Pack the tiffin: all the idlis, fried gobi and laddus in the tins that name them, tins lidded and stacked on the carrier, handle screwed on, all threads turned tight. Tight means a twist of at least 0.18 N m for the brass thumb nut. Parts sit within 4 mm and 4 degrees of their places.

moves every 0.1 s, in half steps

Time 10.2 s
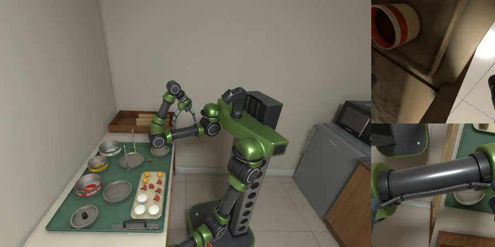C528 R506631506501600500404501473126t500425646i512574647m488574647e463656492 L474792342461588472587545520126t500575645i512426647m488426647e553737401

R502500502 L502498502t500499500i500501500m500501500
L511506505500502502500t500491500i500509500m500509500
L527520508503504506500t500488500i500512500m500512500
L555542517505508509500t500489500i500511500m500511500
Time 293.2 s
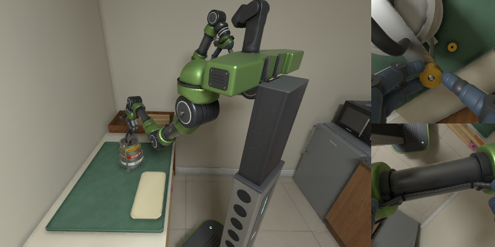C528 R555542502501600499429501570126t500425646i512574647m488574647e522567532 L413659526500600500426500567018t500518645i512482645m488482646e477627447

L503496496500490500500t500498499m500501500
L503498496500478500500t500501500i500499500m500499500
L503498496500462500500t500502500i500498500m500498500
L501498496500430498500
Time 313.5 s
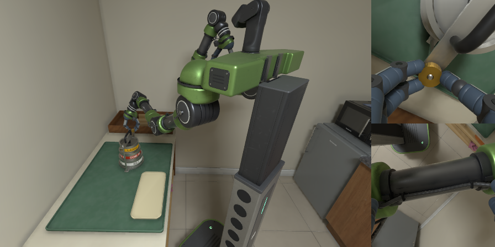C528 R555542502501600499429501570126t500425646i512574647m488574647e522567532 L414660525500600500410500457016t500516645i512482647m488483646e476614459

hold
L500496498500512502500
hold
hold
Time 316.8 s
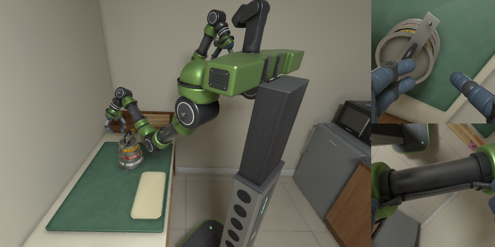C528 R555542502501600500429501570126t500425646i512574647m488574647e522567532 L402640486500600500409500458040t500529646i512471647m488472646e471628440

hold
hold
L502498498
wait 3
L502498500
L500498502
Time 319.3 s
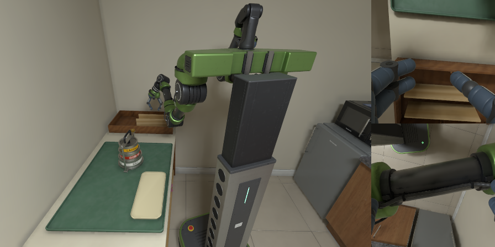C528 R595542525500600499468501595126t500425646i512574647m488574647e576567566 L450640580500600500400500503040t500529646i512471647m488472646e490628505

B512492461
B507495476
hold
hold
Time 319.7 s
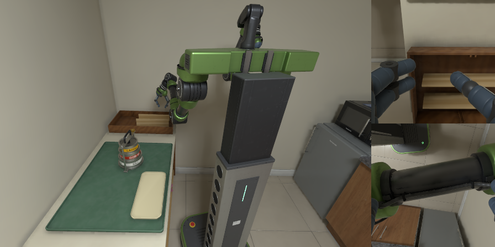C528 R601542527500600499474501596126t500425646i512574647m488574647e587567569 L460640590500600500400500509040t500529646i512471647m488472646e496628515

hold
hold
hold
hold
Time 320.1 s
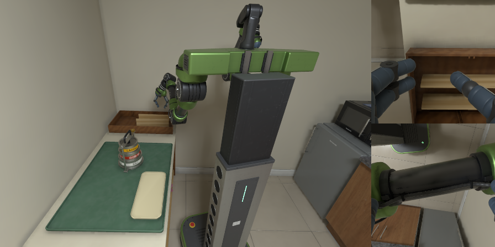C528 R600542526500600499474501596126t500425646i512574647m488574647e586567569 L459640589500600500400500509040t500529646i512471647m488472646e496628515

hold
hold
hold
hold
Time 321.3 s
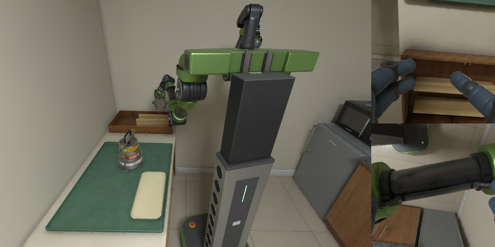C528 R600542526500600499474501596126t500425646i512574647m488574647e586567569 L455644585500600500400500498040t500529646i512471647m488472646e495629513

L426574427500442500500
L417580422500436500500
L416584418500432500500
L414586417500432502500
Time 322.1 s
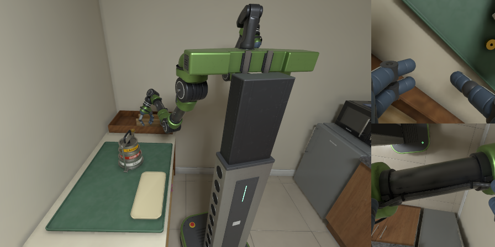C528 R600542526500600499474501596126t500425646i512574647m488574647e586567569 L430670562500600500424500435040t500529646i512471647m488472646e485635501

L416586416500430500500
L416586416500432500500
L414586417498432502500
L416586418498434502500
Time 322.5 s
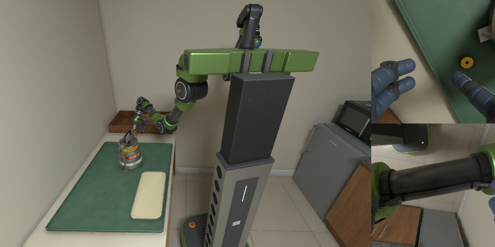C528 R600542526500600499474501596126t500425646i512574647m488574647e586567569 L417683550500600500452500412040t500529646i512471647m488472646e479635497

L423586423498440502500
L435586434500450500500
L455576453500466500500
L476562471
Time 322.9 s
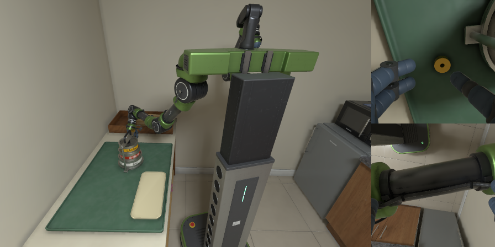C528 R600542526500600499474501596126t500425646i512574647m488574647e586567569 L407696541501600500476500403040t500529646i512471647m488472646e471632496

L490540487
hold
hold
hold
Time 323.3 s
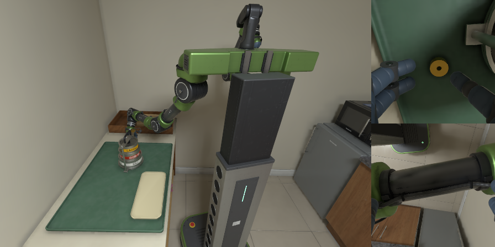C528 R600542526500600499474501596126t500425646i512574647m488574647e586567569 L406700540500600500478500402040t500529646i512471647m488472646e469631496

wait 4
L504496499
hold
hold
hold
L496498486500494502500
L491498477500486502500
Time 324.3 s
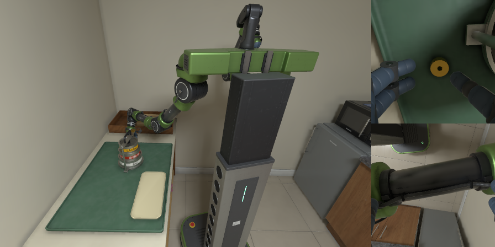C528 R600542526500600499474501596126t500425646i512574647m488574647e586567569 L406700540500600500478500402040t500529646i512471647m488472646e470631496

L491498477
hold
L499498490
hold
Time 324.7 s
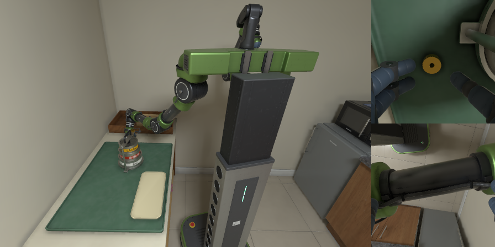C528 R600542526500600499474501596126t500425646i512574647m488574647e586567569 L404700537499600500484500401040t500529646i512471647m488472646e469632495

hold
hold
L502512500502498500500t500497500i500504500m500503500
L502528500t500494498i500504499
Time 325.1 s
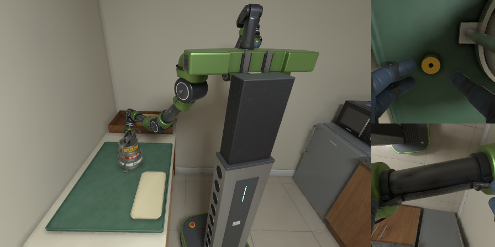C528 R600542526500600499474501596126t500425646i512574647m488574647e586567569 L404701537500600500484500401038t500528646i512473647m488473646e469632494

L502538500t500497500i500503500
L502538498t500494498i500504499m500504499
L502534498t500489497i500509498m500509498
L502528498500500500500t500501501i500500501m500500501
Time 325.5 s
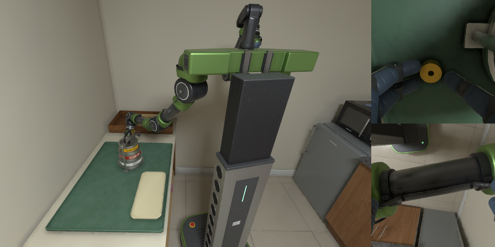C528 R600542526500600499474501596126t500425646i512574647m488574647e586567569 L404707537500600500485500401023t500519643i512479645m488479645e468630495

Li500498501m500498501
hold
L502502500
hold
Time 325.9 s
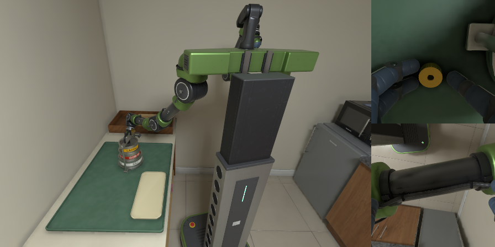C528 R600542526500600499474501596126t500425646i512574647m488574647e586567569 L404709537500600500485500401032t500525646i512476647m488476646e467629496

hold
hold
Lt500495500i500504500m500504500
L504498497t500494500i500505500m500505500
Li500505500
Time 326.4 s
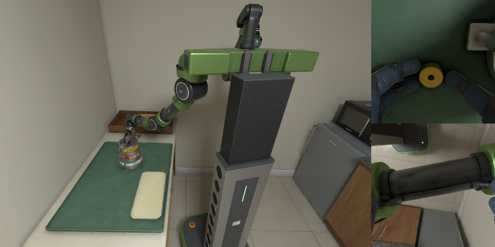C528 R600542526500600499474501596126t500425646i512574647m488574647e586567569 L404709537500600500485500401027t500522646i512478647m488478646e467629496

Lt500494500i500505500m500505500
Lt500494500i500505500m500505500
Lt500497500i500505500m500505500
Lt500496498i500503499m500502499
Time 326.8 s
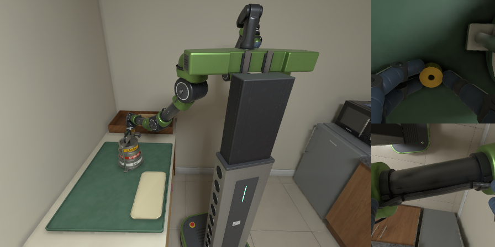C528 R600542526500600499474501596126t500425646i512574647m488574647e586567569 L404709537500600500485500401020t500519646i512482647m488481647e467629496

Lt500490495i500507497m500507497
Lt500484493i500511496m500511496
Lt500483493i500512495m500512496
Lt500485494m500512496
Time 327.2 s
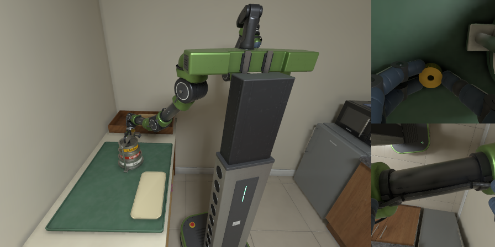C528 R600542526500600499474501596126t500425646i512574647m488574647e586567569 L404709537500600500485500401017t500517645i512482647m488482646e467629496

hold
L502494498
L502474500
L502450502
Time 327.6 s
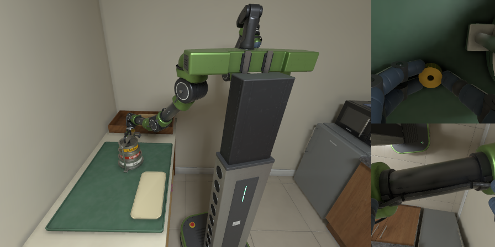C528 R600542526500600499474501596126t500425646i512574647m488574647e586567569 L404709537500600500485500401017t500517645i512483646m488482646e467629496

L510422515500508500500
L520400530500518500500
L534392556500532500500
L545390579500546500500
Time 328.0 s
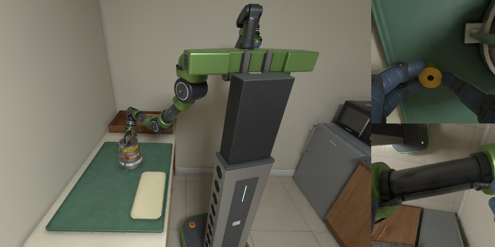C528 R600542526500600499474501596126t500425646i512574647m488574647e586567569 L406696541500600501478501403017t500517645i512483646m488482646e470632496

L555396596500554500500
L558398603500560500500
L562398603500562500500
L566398600500562500500
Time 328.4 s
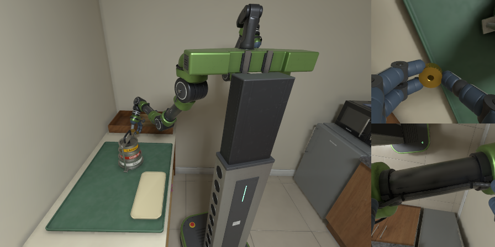C528 R600542526500600499474501596126t500425646i512574647m488574647e586567569 L414681556500600500450500413017t500517645i512483646m488482646e475630502

L573396595500564500500
L580396588500564500500
L589396581500564500500
L596398572500562500500
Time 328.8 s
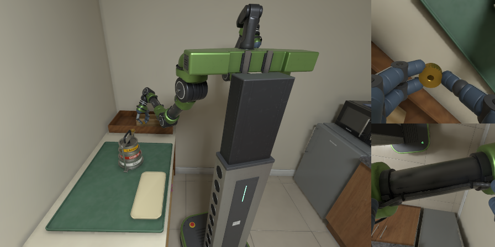C528 R600542526500600499474501596126t500425646i512574647m488574647e586567569 L425666570500600500425500434017t500517645i512483646m488482646e480628508

L602398567500562500500
L605400561500562500500
L604402557500560500500
L598410552500556500500
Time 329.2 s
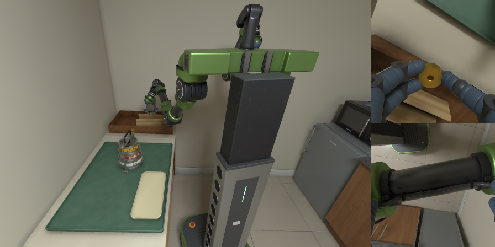C528 R600542526500600499474501596126t500425646i512574647m488574647e586567569 L440651580500600500408500461017t500517645i512483646m488482646e487627512

L582424543500546500500
L561442532502536500500
L539464519
hold
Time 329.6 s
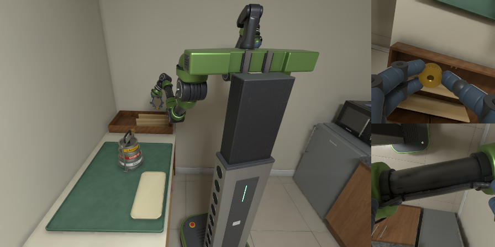C528 R600542526500600499474501596126t500425646i512574647m488574647e586567569 L451641586500600500402500482017t500517645i512483646m488482646e492626516

L508492501500504498500
hold
hold
hold
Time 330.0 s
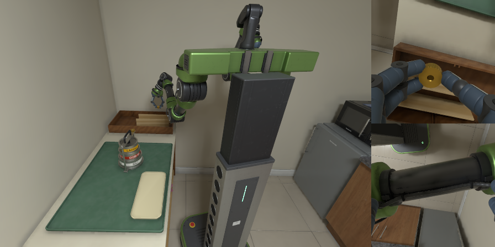C528 R600542526500600499474501596126t500425646i512574647m488574647e586567569 L452640586501600500401501484017t500517645i512483646m488482646e492625516

hold
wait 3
Lt500486495i500513495m500513495
hold
hold
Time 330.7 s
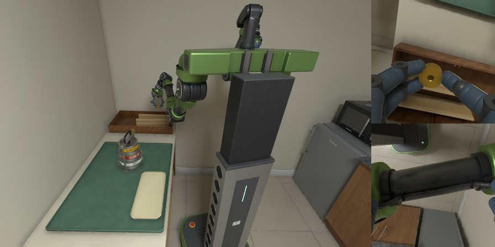C528 R600542526500600499474501596126t500425646i512574647m488574647e586567569 L452640586501600500401501484017t500517645i512483646m488482646e492625516

B496501504
B486506514
B471511528
B457516541
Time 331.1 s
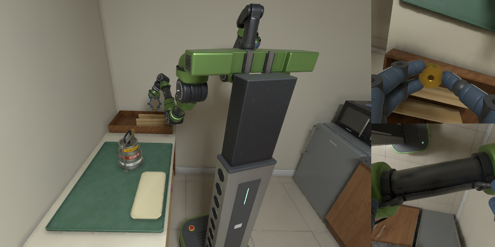C528 R596543522500600498469502595126t500425646i512574647m488574647e581567564 L445641574500600499402500479017t500517645i512483646m488483646e489625508

L493494481 B447519550
B445520553
B449518549
B459515539
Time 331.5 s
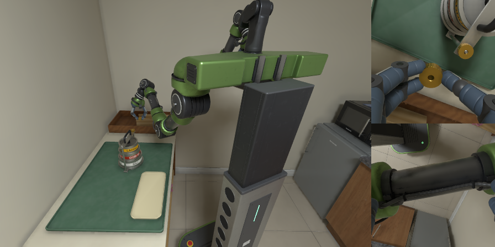C528 R583541496501600500455500590126t500425646i512574647m488574647e563566541 L426640527501600501406501465017t500517645i512483646m488483646e480626472

B473510526
B488504513
B492505512
B482513522
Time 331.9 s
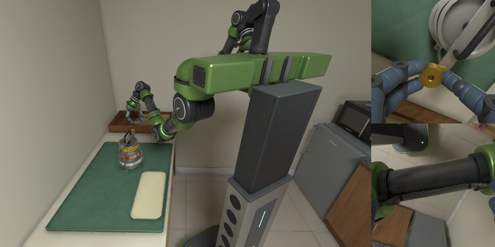C528 R581542495500600499451501587126t500425646i512574647m488574647e558568533 L422641518500600500408500461017t500517645i512483646m488483646e478625459

B467523537
B456529548
B451532553
B451530553
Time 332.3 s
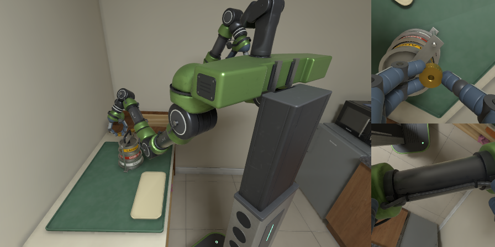C528 R566541470501600500440500580126t500425646i512574647m488574647e539566510 L406640472501600501414501448017t500517645i512483646m488483646e471626428

B458527545
B471519532
B486509516
hold
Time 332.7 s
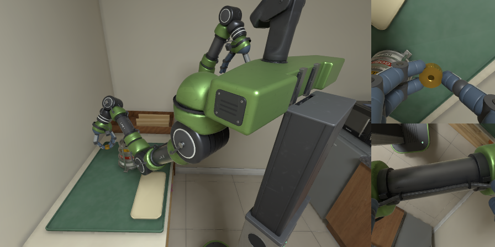C528 R562542458501600500434500575126t500425646i512574647m488574647e532568493 L402640447501600501419501442017t500517645i512483646m488483646e469625403

hold
hold
hold
hold
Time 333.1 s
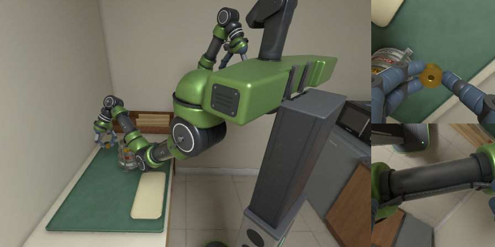C528 R561542461501600499434501575126t500425646i512574647m488574647e530567492 L401641450501600500419501442017t500517645i512483646m488483646e469625404

hold
hold
hold
hold
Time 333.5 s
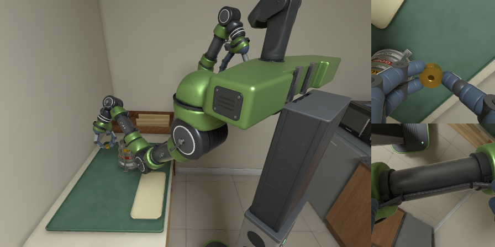C528 R561542460501600500434501575126t500425646i512574647m488574647e530567492 L402640449501600500419501442017t500517645i512483646m488483646e468625403

hold
hold
hold
hold
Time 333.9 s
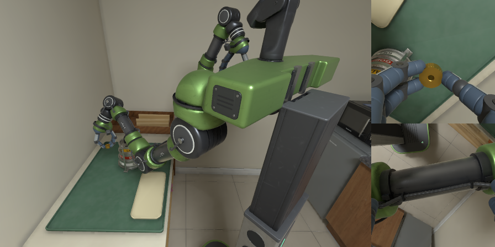C528 R561542460501600500434501575126t500425646i512574647m488574647e530567492 L402640449501600500419501442017t500517645i512483646m488483646e469625404

L508502517
L512508543500498500500
L521516580
L528520605500496502500
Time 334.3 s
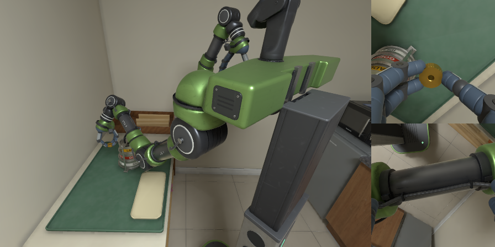C528 R561542460501600500434501575126t500425646i512574647m488574647e530567492 L403642456501600500419501441017t500517645i512483646m488483646e469624406

L534524621
L534524621500496502500
L530520603
L522514578
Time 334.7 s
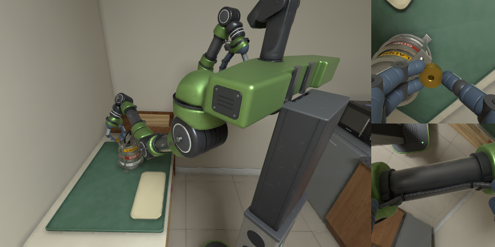C528 R562542460501600499434501575126t500425646i512574647m488574647e530567492 L408646473500600500420500440017t500517645i512483646m488483646e470616416

L516508546
L509504523
hold
hold
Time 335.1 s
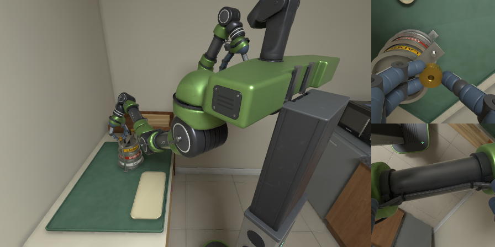C528 R562542460501600500434501575126t500425646i512574647m488574647e530567492 L409647478500600500420500440017t500517645i512483646m488483646e471613419

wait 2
L501498494500498500500
L503498490
L502498488
hold
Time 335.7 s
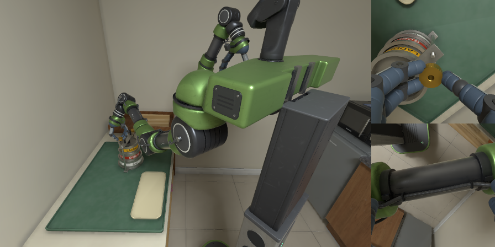C528 R562542460501600499434501575126t500425646i512574647m488574647e530567492 L409647477500600500421500439017t500517645i512483646m488483646e471613419

hold
hold
hold
L505516495
L509534491
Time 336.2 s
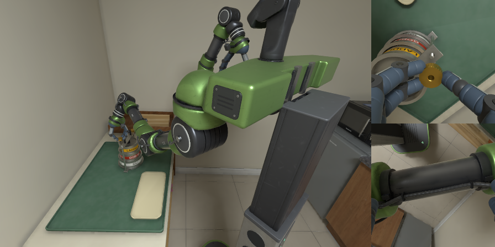C528 R562542460501600499434501575126t500425646i512574647m488574647e530567492 L409647477500600500421500439017t500517645i512483646m488483646e471614418

L509550489
L509552489
L505544493
L503534496
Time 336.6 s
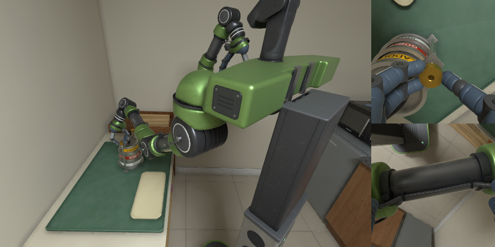C528 R562542460501600499434501575126t500425646i512574647m488574647e530567492 L410655475500600500421500439017t500517645i512483646m488483646e473617416

L504528497
L504522497
hold
L502508498
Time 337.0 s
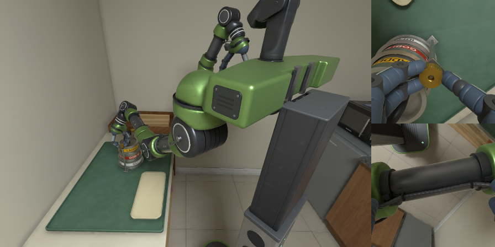C528 R561542460501600499434501575126t500425646i512574647m488574647e530567492 L410659475500600500421500439017t500517645i512483646m488483646e473618416

hold
hold
hold
hold
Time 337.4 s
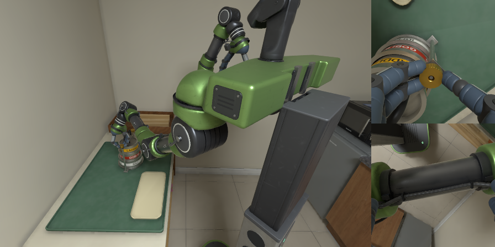C528 R562542460501600500434501575126t500425646i512574647m488574647e530567492 L410659475500600500421500439017t500517645i512483646m488483646e473618416

L502500498500516500500
L502500498500536498500
L502500498500574498500
L502500498500608498500
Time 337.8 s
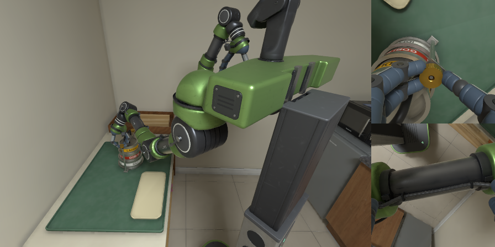C528 R562542460501600499434501575126t500425646i512574647m488574647e530567492 L410659475501600500413501451017t500517645i512483646m488483646e474620414

L502500498500634500500
L504500497500648502500
L504500497502652502500
L504500497502648502500
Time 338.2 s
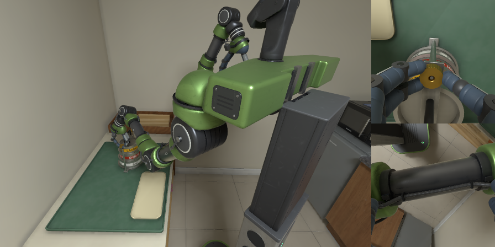C528 R561542460501600499434501575126t500425646i512574647m488574647e530567492 L410659476502600499402502520017t500518645i512484646m488483646e477628406

L502500498502610502500
L502500498502568502500
hold
hold
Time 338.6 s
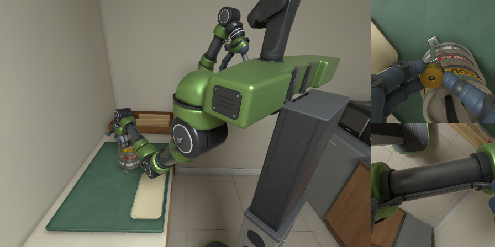C528 R562542460501600499434501575126t500425646i512574647m488574647e530567492 L410659476500600499422501562017t500518645i512484646m488484646e476631402

hold
hold
L502500498500496500500t500489496i500508497m500508497
L502500498500490500500t500496499i500503499m500503499
